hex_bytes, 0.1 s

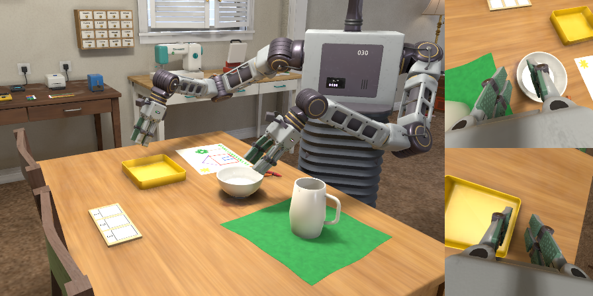R -296 461 1365, -41 88 -24, -52 -1 85, 36. L 107 431 1075, -65 76 -8, -43 -28 86, 42. Camera 571, 0 34 94, 100 -1 0

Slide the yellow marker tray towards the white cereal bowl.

7F77FE835800800800AD38008008008008008009FE
